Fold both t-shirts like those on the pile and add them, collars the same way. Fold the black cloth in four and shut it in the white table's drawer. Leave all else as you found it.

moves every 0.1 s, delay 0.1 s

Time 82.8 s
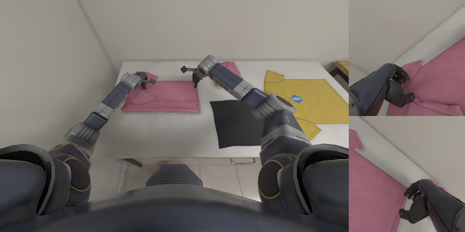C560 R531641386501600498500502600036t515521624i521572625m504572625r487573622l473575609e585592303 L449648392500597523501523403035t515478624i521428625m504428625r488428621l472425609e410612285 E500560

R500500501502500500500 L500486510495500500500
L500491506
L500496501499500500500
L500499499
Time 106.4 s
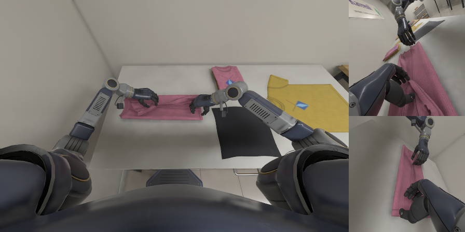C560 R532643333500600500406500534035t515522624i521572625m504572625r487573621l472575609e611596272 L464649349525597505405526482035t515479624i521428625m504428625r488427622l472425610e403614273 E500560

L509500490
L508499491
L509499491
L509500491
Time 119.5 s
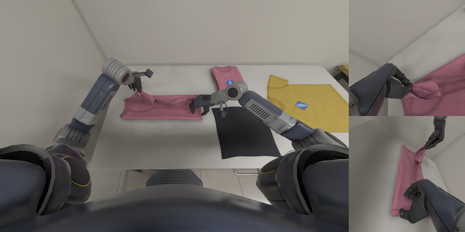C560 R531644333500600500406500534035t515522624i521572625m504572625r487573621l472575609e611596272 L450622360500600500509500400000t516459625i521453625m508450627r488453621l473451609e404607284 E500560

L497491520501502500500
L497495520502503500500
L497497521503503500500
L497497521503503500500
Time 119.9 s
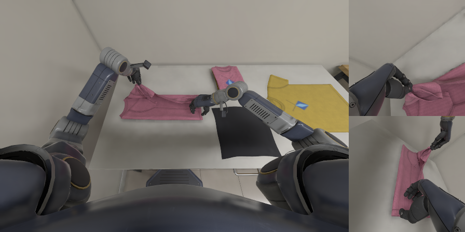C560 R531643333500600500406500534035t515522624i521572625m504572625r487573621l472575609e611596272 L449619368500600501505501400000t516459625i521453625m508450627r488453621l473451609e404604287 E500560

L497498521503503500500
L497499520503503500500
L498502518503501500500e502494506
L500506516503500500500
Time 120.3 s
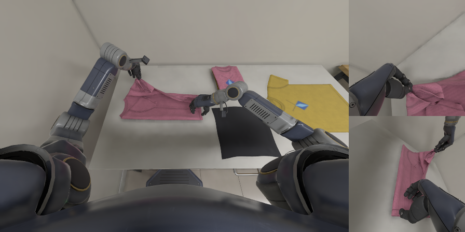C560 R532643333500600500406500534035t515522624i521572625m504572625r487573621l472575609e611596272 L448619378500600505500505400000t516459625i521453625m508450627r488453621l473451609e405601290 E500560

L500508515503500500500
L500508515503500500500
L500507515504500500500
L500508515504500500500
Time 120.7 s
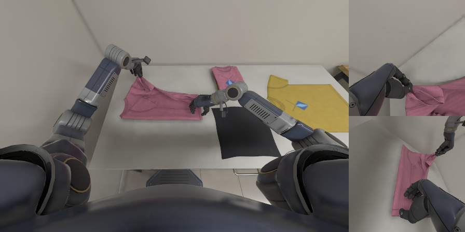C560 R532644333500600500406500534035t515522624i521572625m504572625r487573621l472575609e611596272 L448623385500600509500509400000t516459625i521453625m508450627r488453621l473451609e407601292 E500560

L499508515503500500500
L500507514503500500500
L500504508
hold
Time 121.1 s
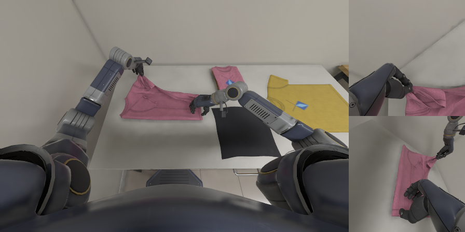C560 R531644333500600500406500534035t515522624i521572625m504572625r487573621l472575609e611596272 L448626392500599513500513401000t516459625i521453625m508450627r488453621l473451609e409601294 E500560

hold
hold
hold
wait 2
L500496491498500500500
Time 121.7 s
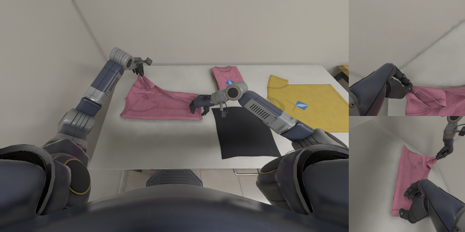C560 R531644333500600500406500534035t515522624i521572625m504572625r487573621l472575609e611596272 L448626392500599513500513401000t516459625i521453625m508450627r488453621l473451609e409601294 E500560

L499493483496500500500
L499491480496500500500
L499492480496500500500e493497497
L499492480495500499500
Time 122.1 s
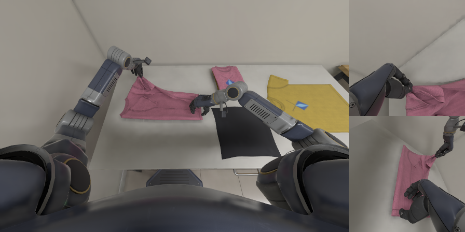C560 R532644333500600500406500534035t515522624i521572625m504572625r487573621l472575609e611596272 L448624385500600509500509400000t516459625i521453625m508450627r488453621l473451609e407601292 E500560

L499492481495500500500
L500492481495500500500
L499493480496500500500
L499499480496500500500
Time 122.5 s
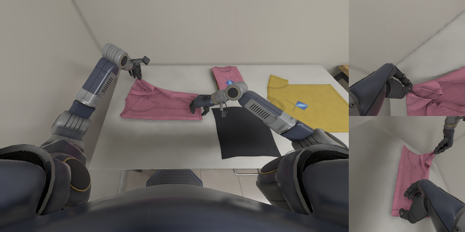C560 R532644333500600500406500534035t515522624i521572625m504572625r487573621l472575609e611596272 L448621378500600502501502400000t516459625i521453625m508450627r488453621l473451609e405601291 E500560

L500505480495500500500
L500508480495500500500
L500508480495500500500
L500508480495500500500e496503494
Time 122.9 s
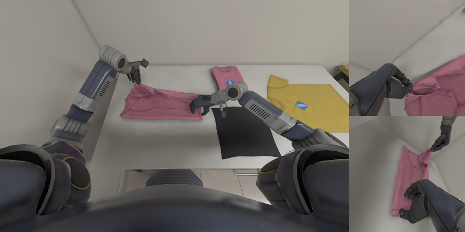C560 R532644333500600500406500534035t515522624i521572625m504572625r487573621l472575609e611596272 L448623368500600495501495400000t516459625i521453625m508450627r487453621l473451609e404604287 E500560

L499508480495500500500
L499507480495500500500
L500508480495500500500
L500512482495500500500
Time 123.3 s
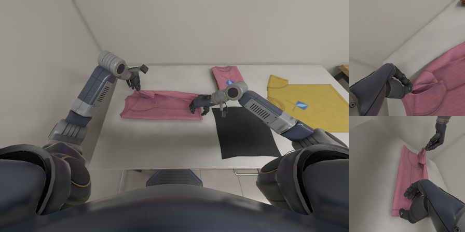C560 R532644333500600500406500534035t515522624i521572625m504572625r487573621l472575609e611596272 L448626360500599489501489401000t516459625i521453625m508450627r488453621l473451609e403605285 E500560

L500515484495500500500
L500517485495500500500
L500516485496500500500
L500516485496500500500
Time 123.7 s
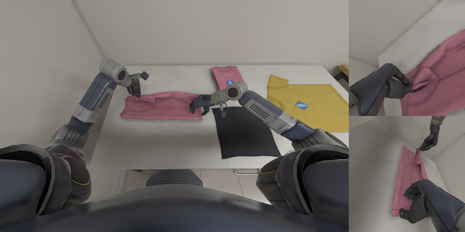C560 R532644333500600500406500534035t515522624i521572625m504572625r487573621l472575609e611596272 L448632353501598481501481402000t516459625i521453625m508450627r487453621l473451609e403609280 E500560

L499516485495500500500
L500514488496500500500e499504493
L500512492497500500500
L500511493498500500500
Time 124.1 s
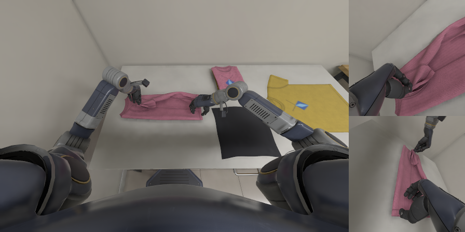C560 R532644333500600500406500534035t515522624i521572625m504572625r487573621l472575609e611596272 L448639347501597475501475403000t515459625i521453625m508450627r488453621l473451609e403613276 E500560

L500510493498500500500
L500506495
hold
hold
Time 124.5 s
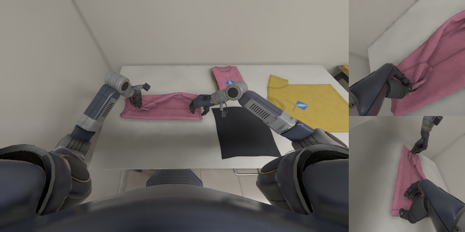C560 R532644333500600500406500534035t515522624i521572625m504572625r487573621l472575609e611596272 L448643345501596472501472404000t515459625i521453625m508450627r488453621l473451609e404614274 E500560

hold
R500500502500503500500
R500500505500507500500
R500499508500511500500e500498502
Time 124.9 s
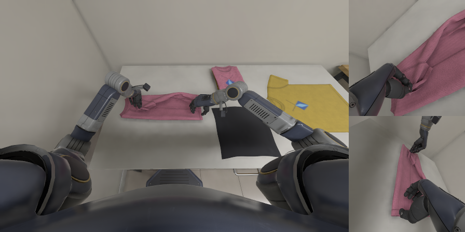C560 R532644334500600500407500537035t515522624i521572625m504572625r487573621l472575609e611596272 L448643345501596472501472404000t515459625i521453625m508450627r488453621l473451609e404614274 E500560

R500499510500515500500e500498503
R500499511501516500500
R500499511501516500500
R499499511500516500500
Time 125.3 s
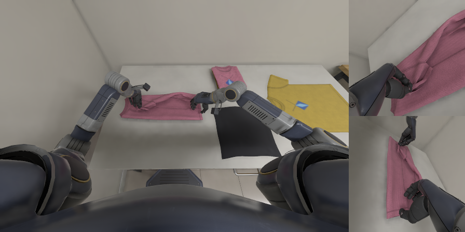C560 R532643339500600500417500556035t515522624i521572625m504572625r487573621l472575609e611596273 L448643345501596472501472404000t515459625i521453625m508450627r488453621l473451609e404614274 E500560

R499500511500516500500
R500500511500515500500
R500499511501515500500
R500499512501516500500
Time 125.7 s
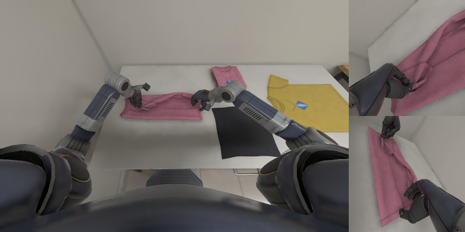C560 R532644345500600500435500576035t515522624i521572625m504572625r487573621l472575609e608599275 L448643345501596472501472404000t515459625i521453625m508450627r487453621l473451609e404614274 E500560

R500499511500516500500e492504508
R500500511500516499500e492503509
R500499511500516499500e490505510
R500499511500516500500e490506509
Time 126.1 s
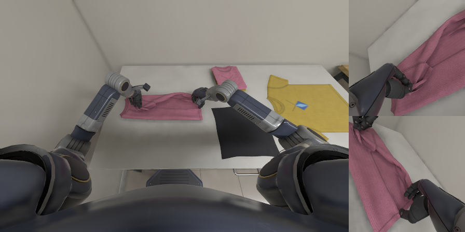C560 R532644350500600500453501589035t515522624i521572625m504572625r487573621l472575609e606600277 L448644345501596472501472404000t515459625i521453625m508450627r488453621l473451609e404614274 E500560

R500500511501516500500
R500500511501516500500
R500499511500515500500
R500499511500515500500
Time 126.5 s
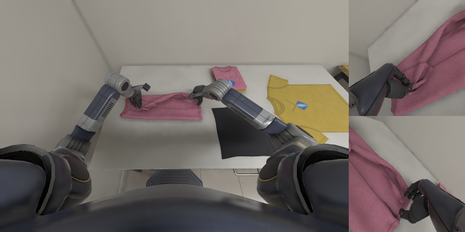C560 R532644355500600500476500597035t515522624i521572625m504572625r487573621l472575609e601603281 L448644345501596472501472404000t515459625i521453625m508450627r488453621l473451609e404614274 E500560

R500500511500515500500
R500500509500513500500
R500499506501509499500
R500499502501505499500
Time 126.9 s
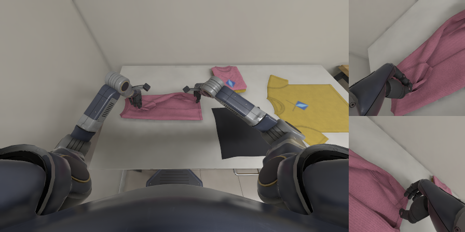C560 R532644360500600499497501600035t515522624i521572625m504572625r487573621l472575609e596605285 L448644345501596472501472404000t515459625i521453625m508450627r488453621l473451609e404614274 E500560

hold
hold
R498503499500499500500t500503500i500498500m500498500r500497500l500497500
R495506498t500506499i500497499e499500502
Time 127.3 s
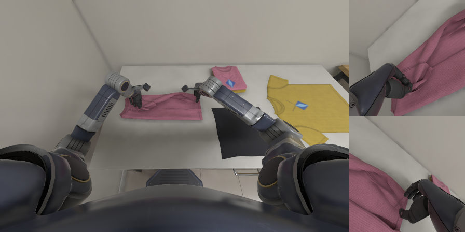C560 R532644360500600500500500600035t515522624i521572625m504572625r487573621l472574609e594605286 L448644345501596472501472404000t515459625i521453625m508450627r488453621l473451609e404614274 E500560

R494507497t500502500i500498500e498500502
R495507497t500506499i500496499m500498499
R496507498500499501500t500499501i500500501m500499500
R499506499i500501500
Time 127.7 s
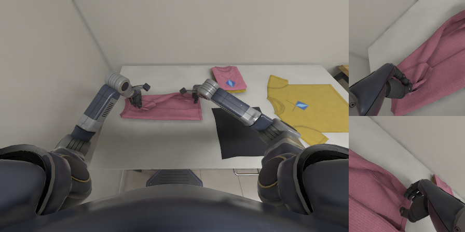C560 R529648359500600500499500600026t516527624i521568625m504569625r487570621l472572609e593606286 L448644345501596472501472404000t515459625i521453625m508450627r487453621l473451609e404614274 E500560

R501505499500500500500
R501505499
R500505499t500499500
R500505499
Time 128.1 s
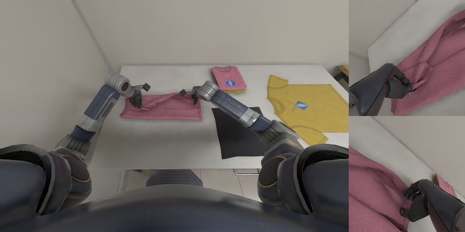C560 R529650359500600500499500600030t515525625i521570625m504569625r487570621l472572609e593607286 L448644345501596472501472404000t515459625i521453625m508450627r488453621l473451609e404614274 E500560

hold
hold
hold
Rt500506500i500496500m500495500r500496500l500495500
hold
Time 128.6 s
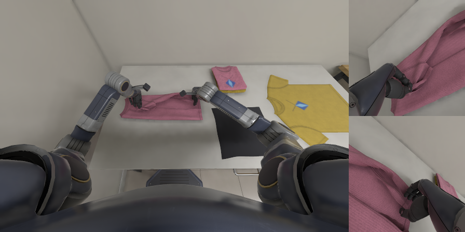C560 R529651359500600500499500600030t515524625i521570625m504569625r487570621l472572609e593608285 L448644345501596472501472404000t515459625i521453625m508450627r488453621l473451609e404614274 E500560

Rt500506500i500496501m500495500r500495500l500495500
Rt500505500i500496500m500495500r500495500l500495500
Rt500505500i500495500m500495500l500495500
Rt500505500i500494500m500495500r500495500l501495500
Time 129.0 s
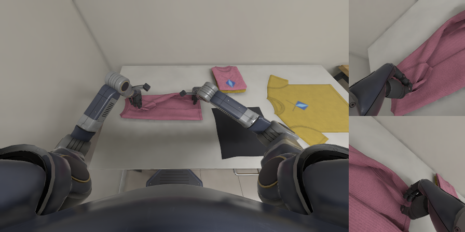C560 R529651359500600500499500600015t515532625i521563625m504561626r487563621l472563609e593608285 L448644345501596472501472404000t515459625i521453625m508450627r488453621l473451609e404614274 E500560

Rt500505500i500495500m500494500r500495500l501495500
Rt500506500i500494500m500494500r500495500l500495500
Rt500506500i500494500m500494500r500495500l500495500
Rt500506500i500494500m500494500r500495500l500495500
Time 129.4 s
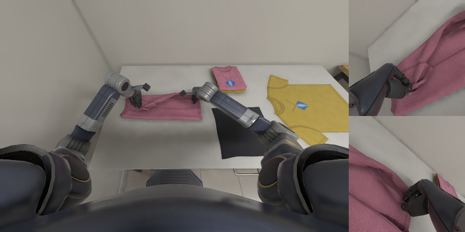C560 R529651359500600500499500600004t516538625i521557626m504555626r487557621l472558609e593608285 L448644345501596472501472404000t515459625i521453625m508450627r488453621l473451609e404614274 E500560

Rt499507499i500493499m500494499r500495500l500495500
Rt500507499i500493499m500493499r500495500l500495500
Rt500504499i500492498r500495500l500495500
Rt500512496m500495498r500495500
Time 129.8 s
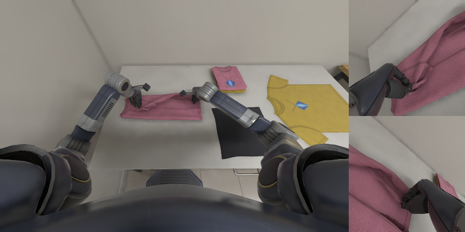C560 R529651359500600500499500600000t515538626i521553626m504551627r487551622l472552609e593608285 L448644345501596472501472404000t515459625i521453625m508450627r487453621l473451609e404614274 E500560

Rt502527489i498486494m501492495
Rt504540481i497481491m501489493
Rt504542479i497479490m501488493
hold
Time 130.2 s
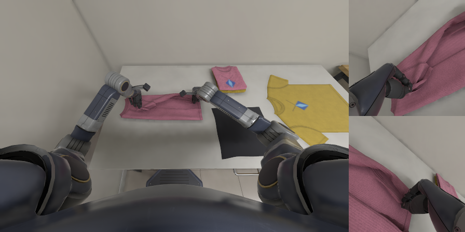C560 R529651359500600500499500600000t516541626i522553626m503549626r487547622l472549609e593608285 L448644345501596472501472404000t515459625i521453625m508450627r488453621l473451609e404614274 E500560

Rt504538480
hold
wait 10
R501495502 L500492505502500500500
R501490505 L500486511504500501500
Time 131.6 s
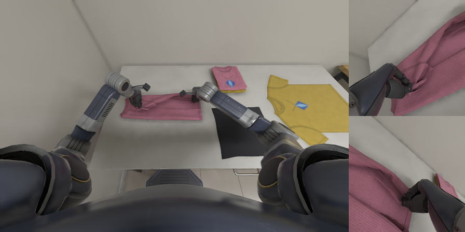C560 R529650360500600500499500600000t516544625i524554627m502548625r487547622l472549609e593607286 L448642346501596473501473404000t515459625i521453625m508450627r488453621l473451609e404614275 E500560

R502488506 L500484513505500501500
R502488506 L500484513505500500500
R502488506 L500483513505500500500
R502488506501501500500 L501484513505501500500
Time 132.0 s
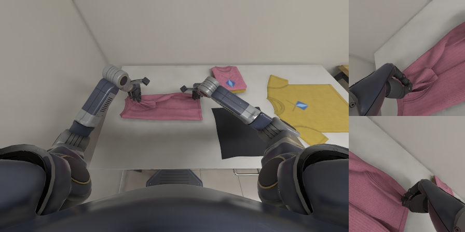C560 R530645363500600500499500600000t516544625i524554627m502548625r487547622l472549609e593605288 L448635352500598480501480402000t515459625i521453625m508450627r487453621l473451609e403611279 E500560

R502488506 L500484513505500500500
R502488506e501490508 L500485513505500500500
R502491508 L500487515505500500500
R502493510 L500491517505500500500
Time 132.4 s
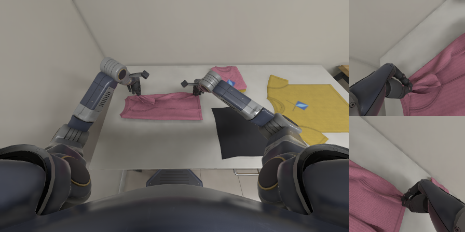C560 R531641366500600500499500600000t516544625i524554627m502548625r487547622l472549609e593602290 L448630358500599487501487401000t515459625i521453625m508450627r488453621l473451609e403608282 E500560

R502494510 L500492518505500500500e500491510
R502493510 L500492518505500500500
R502493510 L500492518505500500500
R503493510 L500492518505500500500
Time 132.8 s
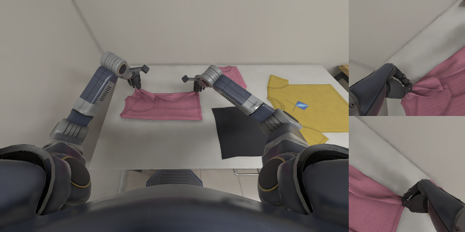C560 R531639371500600500499500600000t516544625i524554627m502548625r487547622l472549609e592600293 L447627367500600494501494400000t515459625i521453625m508450627r488453621l473451609e403605285 E500560

R503494511 L500492517505500500500
R501494510 L500493516505500500500
R501496505 L500496510
hold
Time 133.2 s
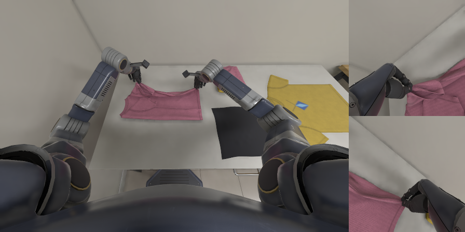C560 R532636375500600500499500600000t516544625i524554627m502548625r487547622l472549609e591597296 L447624375500600500500500400000t515459625i521453625m508450627r488453621l473451609e405603289 E500560

hold
hold
hold
hold
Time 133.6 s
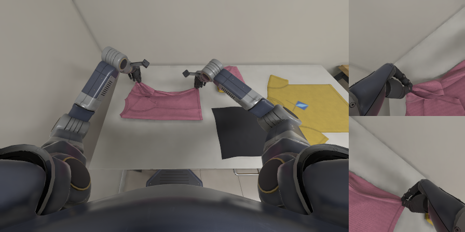C560 R532636375500600500499500600000t516544625i524554627m502548625r487547622l472549609e591597296 L447624375500600500500500400000t515459625i521453625m508450627r488453621l473451609e405603289 E500560

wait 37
Rt504535481
hold
hold
hold
hold
hold
hold
hold
hold
hold
hold
R501501504 L499502507
R502503509 L498505514501500500500
R502504511 L498506517502500500500
R502504510 L498506517
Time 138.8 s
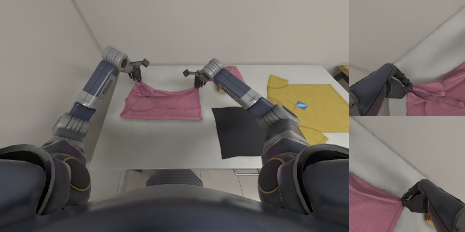C560 R533637378500600500499500600000t516544625i524554627m502548625r487547622l472549609e590597297 L447625378500600501500501400000t515459625i521453625m508450627r488453621l473451609e406602290 E500560

R503503510 L497506517502499500500
R503503510 L497506517503499500500
R502503510 L497506517e504495507
R502504510500500500500 L498507516502500500500e504494508
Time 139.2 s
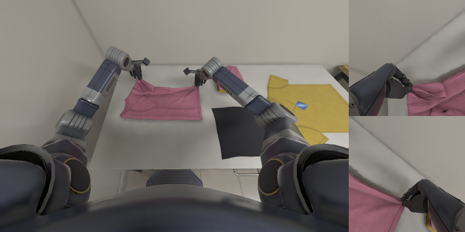C560 R534639383500600500499500600000t516544625i524554627m502548625r487547622l472549609e588596299 L445628387500600504501504400000t515459625i521453625m508450627r488453621l473451609e408600294 E500560

R503506509 L498510515
R502508508e495497505 L498513513502500500500
R502508507 L498514512
R502508507 L498515512502500500500
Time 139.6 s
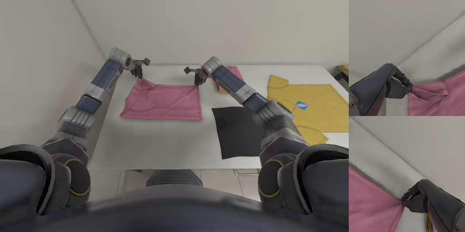C560 R535642387500600500499500600000t516545625i524554627m502548625r487547622l472549609e586596300 L444633393500600505501505400000t515459625i521453625m508450627r488453621l473451609e410600295 E500560

R502508507 L498514513
R502508507 L498515513502500500500
R502509507 L498514513
R502508507 L498513511
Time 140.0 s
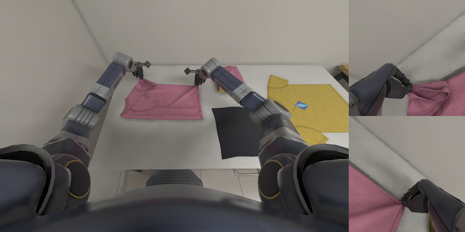C560 R536646391500600500499500600000t515545625i524553626m502548625r487547622l472549609e584596301 L443641400500600507501507400000t515459625i521453625m508450627r488453621l473451609e414600298 E500560

R501504504 L498507507
L499502501501500500500
hold
hold
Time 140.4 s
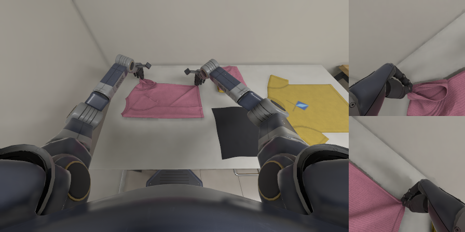C560 R536648393500600500499500600000t515549623i523550625m502548625r487547622l472549609e583596302 L443644403500600508501508400000t515459625i521453625m508450627r488453621l473451609e416600299 E500560

Rt505528484
R500500499
hold
hold
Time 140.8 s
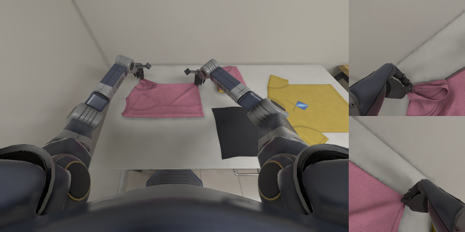C560 R536648393500600500499500600000t515552622i523550626m502550626r487547622l472549609e583596302 L443644403500600508501508400000t515459625i521453625m508450627r488453621l473451609e416600299 E500560

hold
Ri496481491
hold
hold
Rt505526485i497480490
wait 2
R500495496 L501492494
R499491492 L501485488499500500500
R499488491 L501482486498500501500
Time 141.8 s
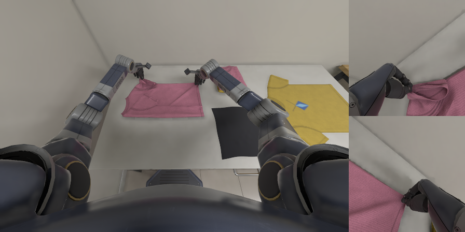C560 R536648392500600500499500600000t514553622i522550626m501550626r487547622l472549609e583596301 L443642402500600508501508400000t515459625i521453625m508450627r488453621l473451609e415600298 E500560

R499488491500500499500 L501481486497500501500
R499489492 L501482486497500500500
R499490491 L501483486e492494499
R499491488501500500500 L501486482498500500500
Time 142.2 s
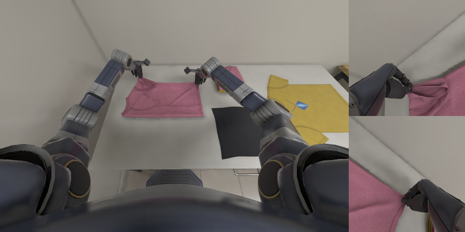C560 R535643389501600500499500600000t514553622i522550626m501550626r487547622l472549609e585596301 L443635397499600505501505400000t515459625i521453625m508450627r488453621l473451609e412600297 E500560

R499493485502500500500e509502493 L500489477498500500500
R500495484503500500500e510503492 L500492474498500500500
R500495484503500500500 L501491474498500500500
R500495484503499500500 L501491475498500500500
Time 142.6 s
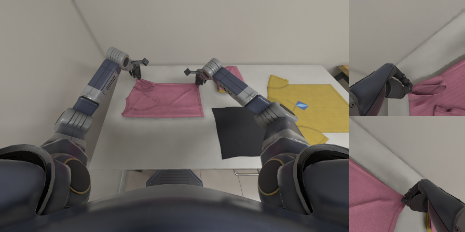C560 R535639383501600504499496600000t514553622i522550626m501550626r487547622l472549609e590597296 L443629386499600502501502400000t515459625i521453625m508450627r488453621l473451609e406601292 E500560

R500496485503500500500 L500493476498500500500
R500500485503500500500 L500499476497500500500
R499504486503500500500 L500506477496500500500
R500505486503500500500 L500510477496500500500
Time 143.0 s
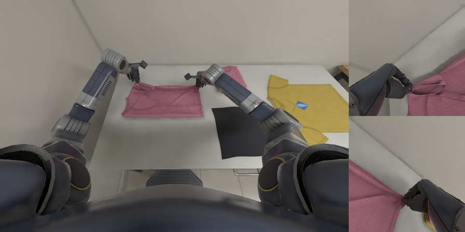C560 R535639377501600508499492600000t514553622i522550626m501550626r487547622l472549609e593600293 L444627377500600500501500400000t515459625i521453625m508450627r488453621l473451609e405603288 E500560

R500505486502500500500 L500510477496501500500
R500506486502500500500 L500509477496501500500e496505490
R500506486503500500500 L500510478496500500500
R500507488503500500500e504506490 L500512482496500500500
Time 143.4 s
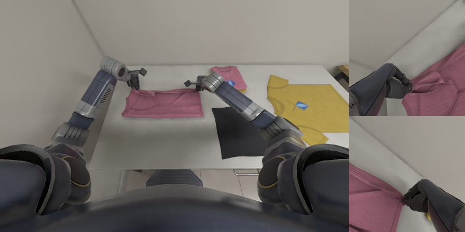C560 R535642371501599513499487599000t514553622i522550625m501550626r487547622l472549609e595606286 L444633366500600493501493400000t515459625i521453625m508450627r488453621l473451609e403608281 E500560

R501508491502500500500e503505492 L501514486497500500500
R500508493 L501515487497500500500
R500509493501500500500 L500516487497500500500
R500509493502500500500 L500515488498500500500
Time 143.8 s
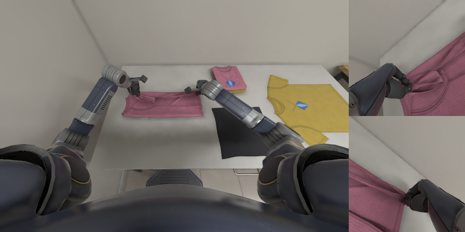C560 R535645368500599515499485599000t514553622i522550625m501550626r487547622l472549609e595607283 L444638360500599489501489401000t515459625i521453625m508450627r488453621l473451609e403611278 E500560

R500508493 L500514488498500500500
R500504495 L500508492
R500501498
hold
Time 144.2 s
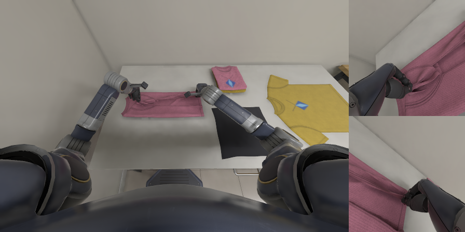C560 R535648366500599517499483599000t514553622i522550625m501550626r487547622l472549609e595610280 L444644356500599486501486401000t515459625i521453625m508450627r488453621l473451609e404615274 E500560

hold
hold
hold
R500499497 L500500498
R500500494 L500502496
